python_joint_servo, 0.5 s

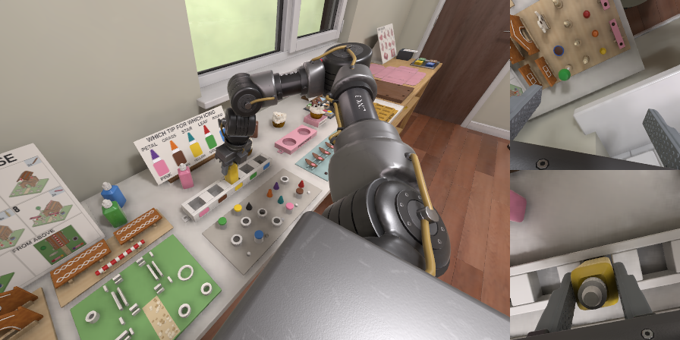R joints 115 64 -122 116 -67 -8 -36, 499 -443 79, 30 -3 -95, -10 -100 0, 39. L joints 156 37 -132 115 -75 46 -159, 422 321 332, 0 0 -100, -72 69 1, 110. Torso joints 676. Base. Camera 101 -67 553, 45 -59 -67, -79 -61 0
right.servo_j([2.012, 1.122, -2.127, 2.020, -1.177, -0.145, -0.622])
right.gripper.move(0.039)
left.servo_j([2.726, 0.647, -2.312, 2.009, -1.303, 0.804, -2.776])
left.gripper.move(0.110)
torso.move(0.676)
base.move(0.000, 0.000, 0.000)

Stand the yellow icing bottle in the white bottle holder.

right.servo_j([1.961, 1.122, -2.132, 2.013, -1.135, -0.183, -0.634])
right.gripper.move(0.037)
